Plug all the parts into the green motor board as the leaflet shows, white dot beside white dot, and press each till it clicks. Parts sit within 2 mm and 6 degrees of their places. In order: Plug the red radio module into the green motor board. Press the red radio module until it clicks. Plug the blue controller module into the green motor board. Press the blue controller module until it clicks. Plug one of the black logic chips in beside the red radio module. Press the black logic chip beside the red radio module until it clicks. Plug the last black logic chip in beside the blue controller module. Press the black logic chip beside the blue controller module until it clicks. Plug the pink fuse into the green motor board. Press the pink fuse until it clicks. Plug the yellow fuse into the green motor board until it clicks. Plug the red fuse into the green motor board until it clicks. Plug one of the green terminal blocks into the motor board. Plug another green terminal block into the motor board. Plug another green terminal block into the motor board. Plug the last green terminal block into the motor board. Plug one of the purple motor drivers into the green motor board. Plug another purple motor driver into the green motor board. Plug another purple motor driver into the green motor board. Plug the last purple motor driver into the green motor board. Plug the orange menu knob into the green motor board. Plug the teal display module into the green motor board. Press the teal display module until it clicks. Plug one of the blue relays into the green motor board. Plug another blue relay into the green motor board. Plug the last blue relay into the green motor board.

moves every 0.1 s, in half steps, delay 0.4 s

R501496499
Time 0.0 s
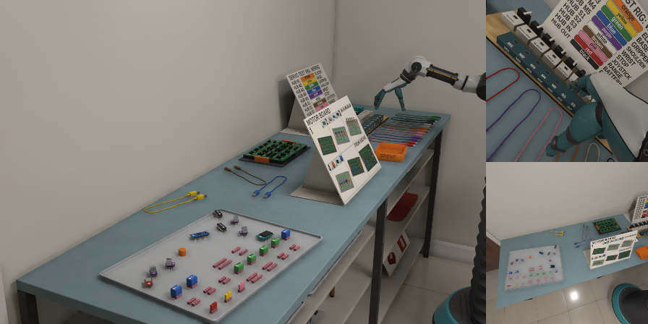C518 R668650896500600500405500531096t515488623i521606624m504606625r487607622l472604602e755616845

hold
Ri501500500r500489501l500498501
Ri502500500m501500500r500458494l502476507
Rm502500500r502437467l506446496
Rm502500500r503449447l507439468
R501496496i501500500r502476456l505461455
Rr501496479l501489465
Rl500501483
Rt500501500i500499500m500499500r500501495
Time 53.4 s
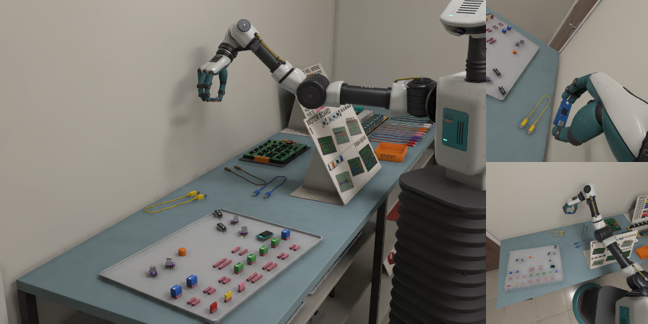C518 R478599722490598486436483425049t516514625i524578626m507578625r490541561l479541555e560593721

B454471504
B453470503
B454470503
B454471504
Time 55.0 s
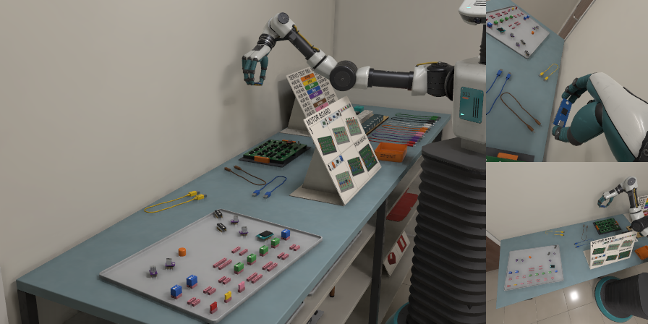C518 R513598786490598485438483423049t516514625i524578626m507578625r490541561l479541555e596593789

B491495501
hold
hold
hold
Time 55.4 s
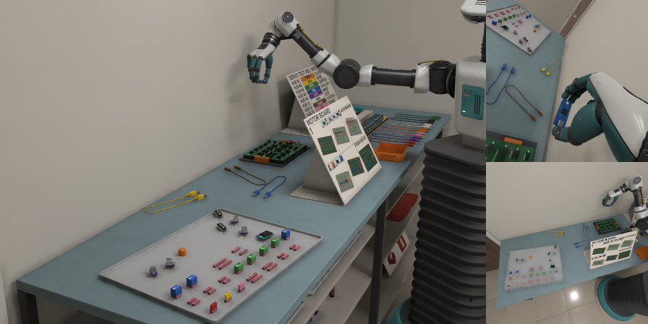C518 R518598794490598485439483423049t516514625i524578626m507578625r490541561l479540555e600593797

hold
hold
hold
hold
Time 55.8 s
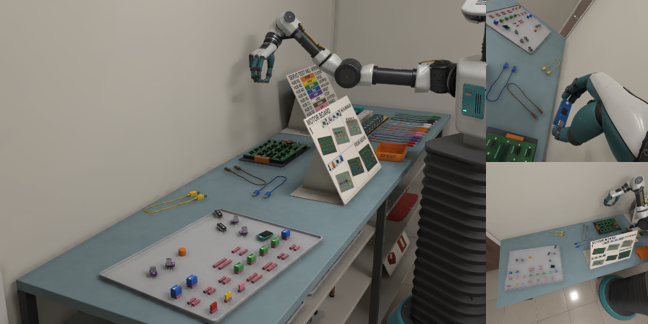C518 R519598795490598486439483423049t516514625i524578626m507578625r490541561l479540555e600593798

Rt499505500i499498500
hold
hold
hold
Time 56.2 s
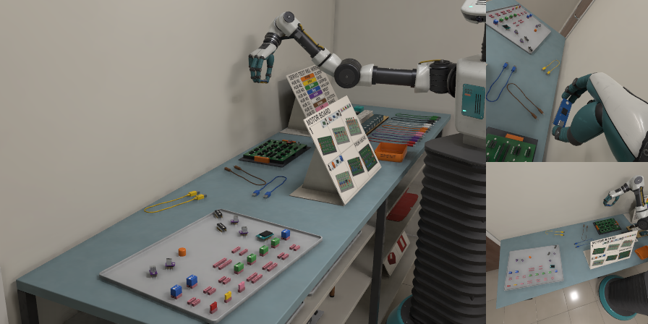C518 R518598795490598485439483423049t516514625i524578626m507578625r490541561l479541555e600593798

R515506522496498502500
R526518548493498502500
R539538573494496503500
R546552574497492503500
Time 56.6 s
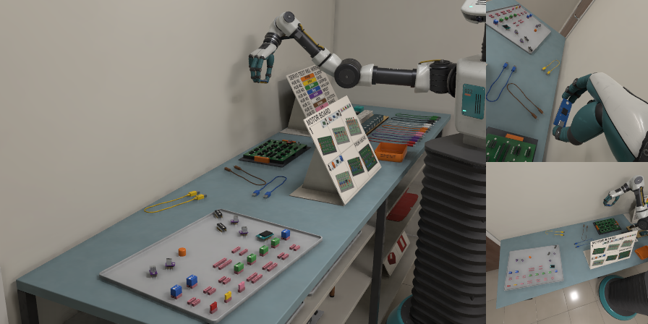C518 R518599795491598486439483423049t515515625i523578626m507579625r490541561l479541555e600593798

R542574552504490501500
R534592522510488498500
R519606491514488496500
R512610475515490495500
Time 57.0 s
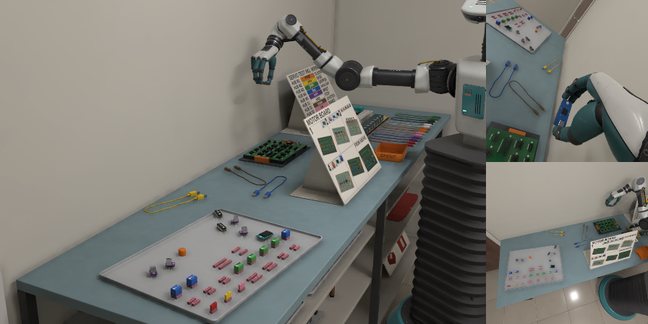C518 R523604804490598483441480422049t515515625i523579626m507579625r490541561l479541555e606600811

R505610467514492496500
R505612467514494496500
R504612469511496497500
R506608470511496497500
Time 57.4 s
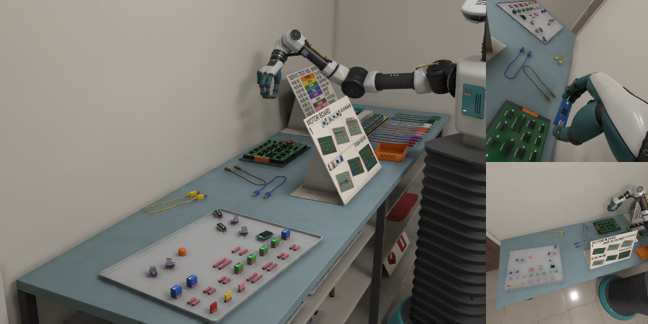C518 R528625808492599490447487416049t515515625i523578626m507579625r490541561l479540555e614610821

R507604474508496497500
R509594478507496498500
R508576485
R507554493t501505499m500499500
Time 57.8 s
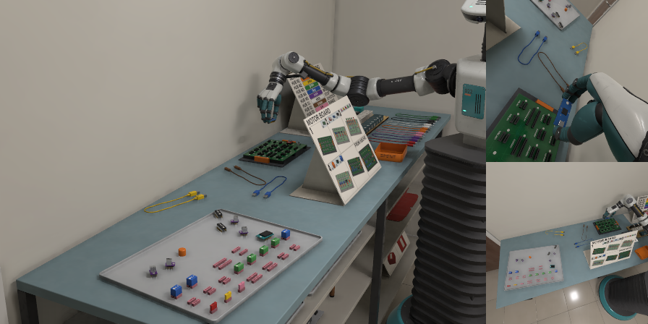C518 R528644803495600497449495414049t515515625i523578626m507579625r490541561l479540555e617619821

R504528498
hold
hold
R504494498
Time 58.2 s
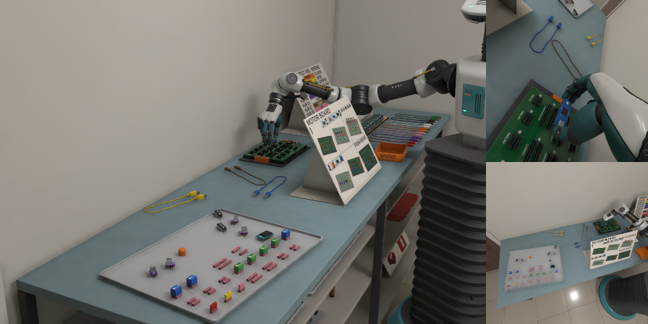C518 R529661799496600501451499413049t515515625i523578626m507579625r490541561l479540555e619625819

hold
R504500498
R503508500501500499500
R503514500
R503514497500500497500
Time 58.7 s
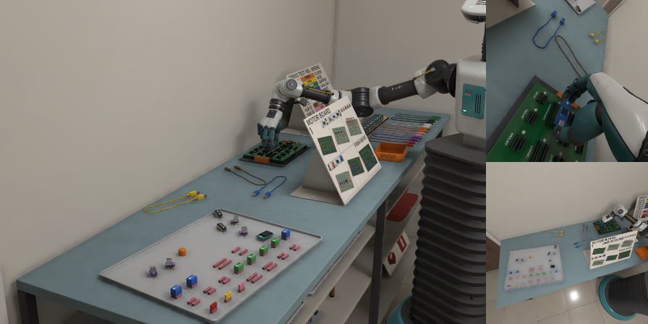C518 R529664799496600501451499413049t515515624i523579626m507579625r490541561l479540555e619626819

R504510498
R504506498
R503504500
R503502500
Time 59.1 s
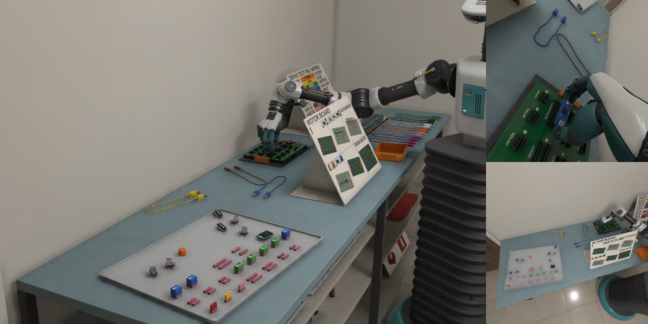C518 R528667799497600501451500413049t515515624i523579626m507579625r490541561l479540555e618627817

hold
hold
hold
hold
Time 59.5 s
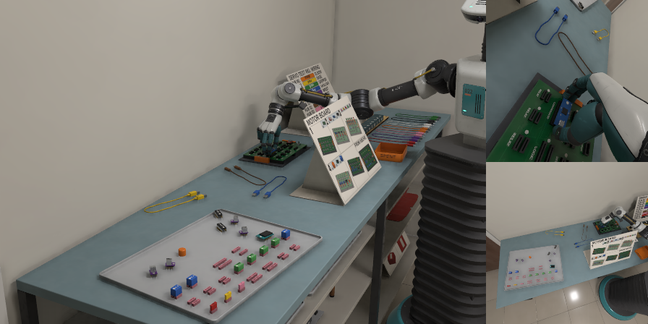C518 R528669799498600501451500413049t515515624i523579626m507579625r490541561l479540555e618628816

hold
R503496500
hold
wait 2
Rt500502500i500499500
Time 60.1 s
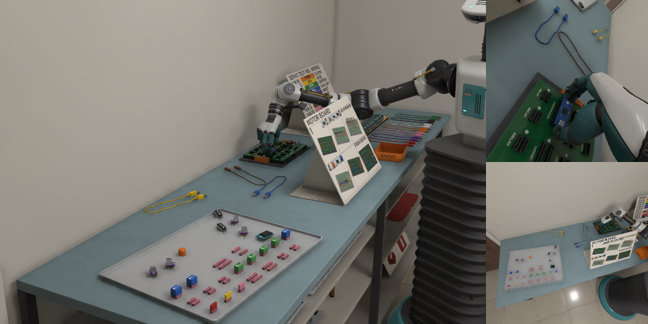C518 R528669799498600501451500413049t515515624i523579626m507579625r490541561l479541555e618628816

Rt500499500i500499500m500499500
Rt500498500i500502500m500502500
Rt500496500i500505500m500505500
Rt500494500i500507500m500507500r500500501l500500501
Rt500495500i500505500m500505500r500500502l500499502
Rm500502500r500499504l500498503
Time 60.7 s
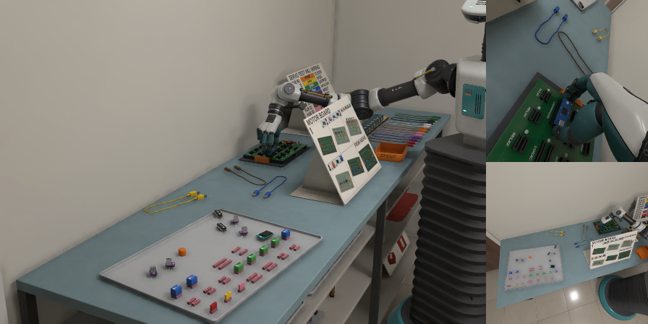C518 R528669799498600501451500413051t515514624i523579626m507579625r490541561l479540555e618628816

hold
R504492498l500500502
R504486498r499500502
R504476501
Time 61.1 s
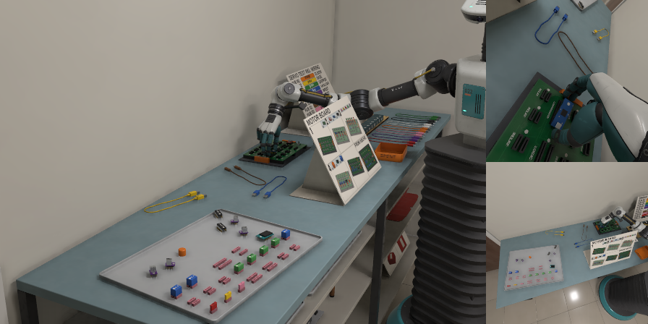C518 R528669799498600501451500413062t515509624i523585626m507586625r491541562l478540556e618628816

R504466501l501500501
R503466500
hold
hold
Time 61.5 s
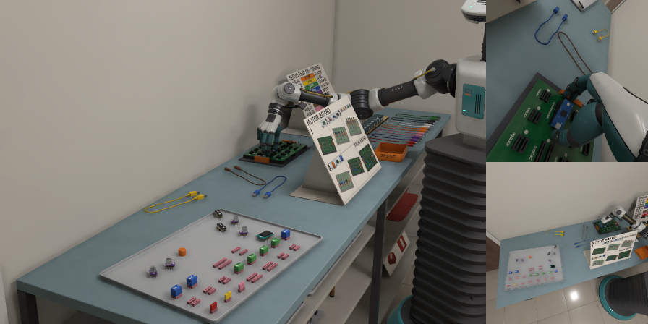C518 R528668799498600501451500413063t515508624i523586626m507586625r490540565l478539559e618627816

hold
R504496496499500499500t500506500i501496500m499494500
R503496494497500497500t500512500i501490500m499488500
R503496494t500512500i500490500m500488500
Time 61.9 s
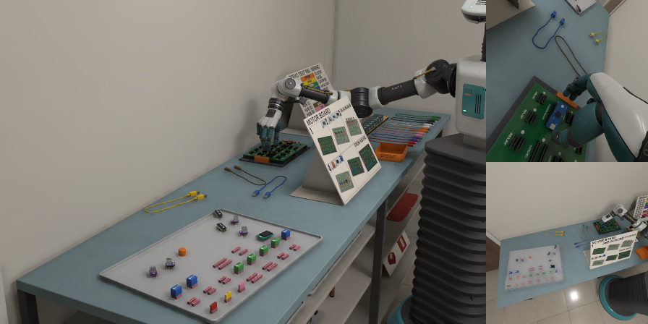C518 R528663799498600501451500413063t515508624i523586626m507586625r490540566l479539560e617626817

Rt500511500i500488500m500488500
Rt500510500i500487500m500488500
R504496498t500510500i500486500m500488500
R504500498t500510500i500493500m500494500
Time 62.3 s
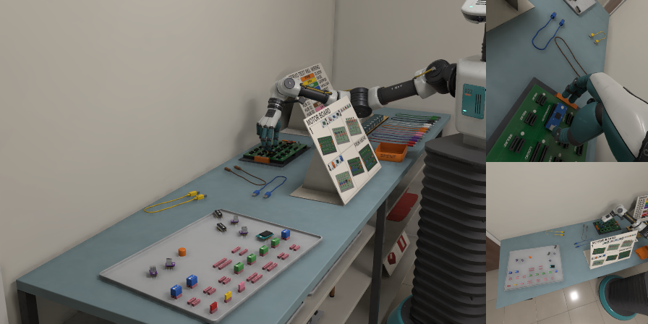C518 R528664799499600499451499413044t515517625i524577626m506575626r490540566l479539560e617626816

R504504498t500504500i500495500m500496500
R504506498t500504500
R503506500t500502499i499496499m500497499
R503506500t500502500i500499500m500499500
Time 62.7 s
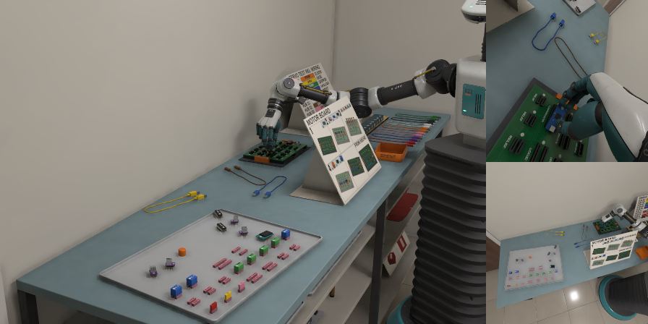C518 R528664799499600499451499413018t515529625i524563626m506562626r490540566l479539560e617626815

R504506498
R504506498i500501500m500501500
R504506498
R504508501
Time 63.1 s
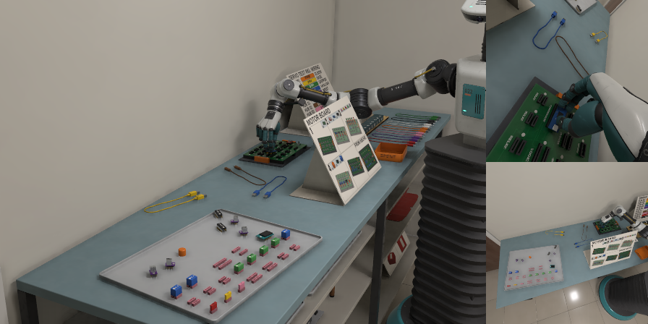C518 R528666799499600499451499413012t515533624i523559626m506560625r490540566l479539560e617627815

R503510500t499499500i500501500
R503514500
R503516500
R503518500
